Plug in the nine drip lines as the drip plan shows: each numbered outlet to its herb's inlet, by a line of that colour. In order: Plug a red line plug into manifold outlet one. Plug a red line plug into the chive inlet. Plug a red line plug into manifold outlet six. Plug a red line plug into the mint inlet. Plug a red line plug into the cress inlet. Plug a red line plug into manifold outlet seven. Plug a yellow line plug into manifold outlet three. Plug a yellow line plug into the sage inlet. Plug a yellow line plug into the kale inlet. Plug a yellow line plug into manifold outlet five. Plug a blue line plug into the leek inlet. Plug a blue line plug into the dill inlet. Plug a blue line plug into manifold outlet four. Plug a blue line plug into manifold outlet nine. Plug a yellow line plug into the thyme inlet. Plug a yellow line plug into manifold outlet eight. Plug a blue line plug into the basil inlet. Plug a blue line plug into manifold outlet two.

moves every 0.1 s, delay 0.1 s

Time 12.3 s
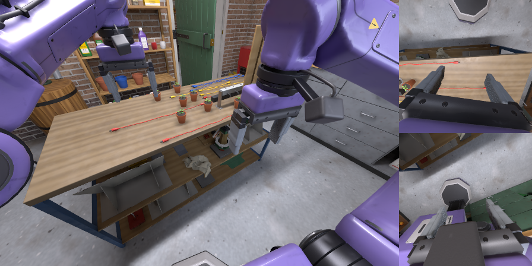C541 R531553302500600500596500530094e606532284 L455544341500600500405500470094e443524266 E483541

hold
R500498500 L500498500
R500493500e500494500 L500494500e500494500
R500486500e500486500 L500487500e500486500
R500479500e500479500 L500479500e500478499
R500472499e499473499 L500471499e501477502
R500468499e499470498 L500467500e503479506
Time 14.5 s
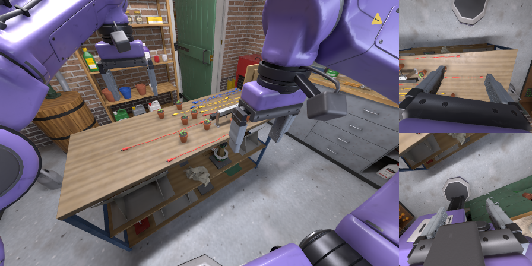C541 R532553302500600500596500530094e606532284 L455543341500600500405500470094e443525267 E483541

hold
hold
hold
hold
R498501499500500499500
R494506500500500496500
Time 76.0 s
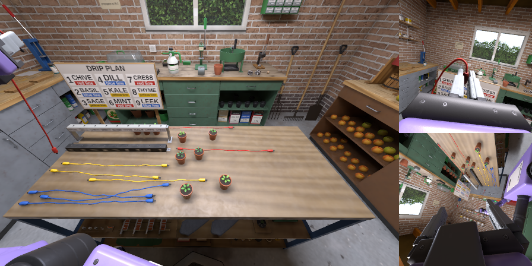C542 R604511269435551556463544418094e632561207 L389510346477483596597500524013e370583249 E515542

hold
hold
hold
hold
hold
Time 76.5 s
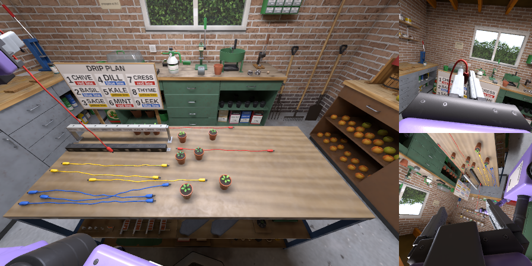C542 R604511269435551556463544418094e632561207 L389510346477483596597500524013e370583249 E515542

hold
hold
hold
hold
hold
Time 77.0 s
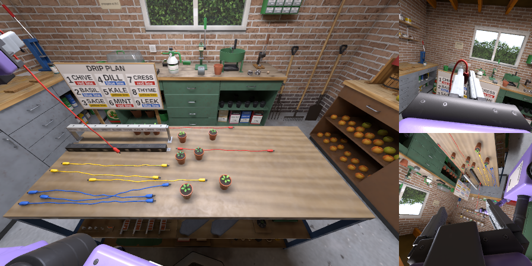C542 R604511269435551556463544418094e632561207 L389510346477483596597500524013e370583249 E515542

hold
hold
hold
hold
hold
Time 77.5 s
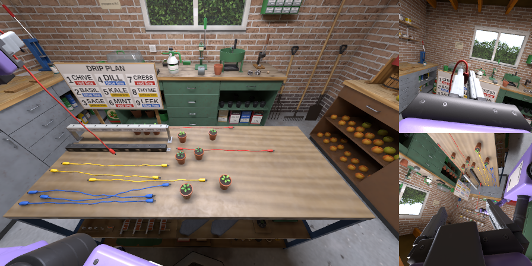C542 R604511269435551556463544418094e632561207 L389510346477483596597500524013e370583249 E515542

hold
hold
hold
hold
hold
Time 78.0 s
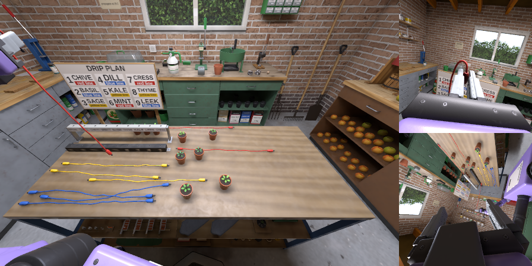C542 R604511269435551556463544418094e632561207 L389510346477483596597500524013e370583249 E515542

hold
hold
hold
L499512505
L498525510498500499500
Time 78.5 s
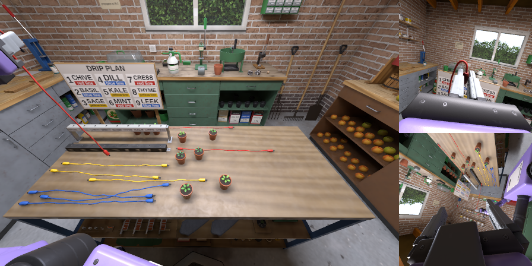C542 R604511269435551556463544418094e632561207 L389510346477483596597500524013e370583249 E515542

L496542516497500499500
L493554519495500499500
L492563519494500499500
L492566516494500499500
L490568513494500498500
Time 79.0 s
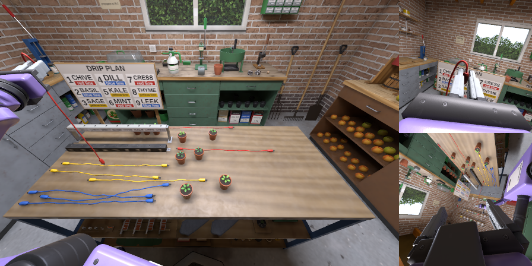C542 R604511269435551556463544418094e632561207 L387529353476488596597500524013e371588242 E515542

L486567509494500498500
L479565507494500498500
L471562506494500499500
L464559506494500499500
L460557506494500498500
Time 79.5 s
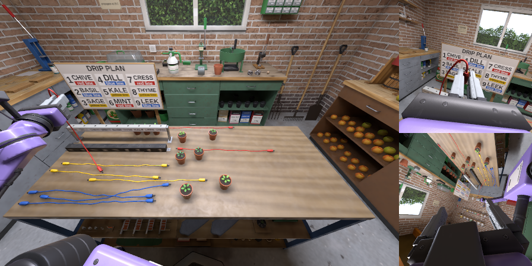C542 R604511269435551556463544418094e632561207 L379556357476497597597500524013e375594231 E515542

L457554506494500498500
L455553506494500498500
L454552506494500499500
L453551505494500499500
L453551505494500499500
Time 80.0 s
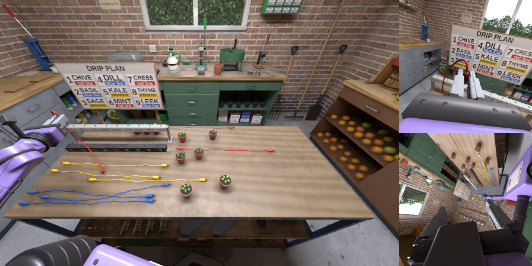C542 R604511269435551556463544418094e632561207 L361578359476505597597500524013e377594224 E515542

L453550505494500499500
L453551506494500499500
L453550506494500499500
L453551506494500498500
L453551506494499498500
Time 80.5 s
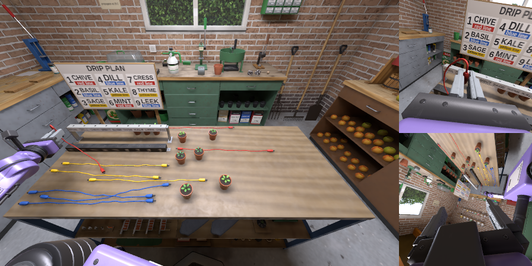C542 R604511269435551556463544418094e632561207 L341599362477514596597500523013e374587227 E515542

L454551508494499499500
L456551511494499499500
L460552517494500499500
L465551524494500498500
L474544533
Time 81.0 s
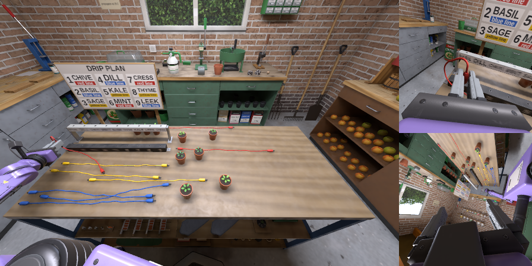C542 R604511269435551556463544418094e632561207 L323621367478522595597500523013e370581241 E515542

L482535539496499499500
L489520537
L492509530
L496502519
hold
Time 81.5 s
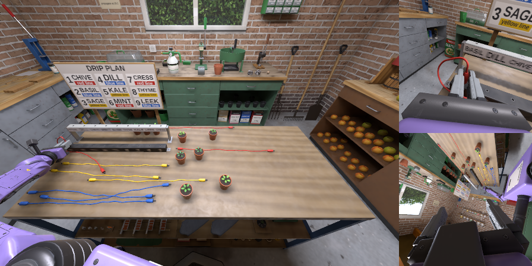C542 R604511269435551556463544418094e632561206 L316633380478526594597500523013e372581266 E515542

hold
hold
hold
hold
hold
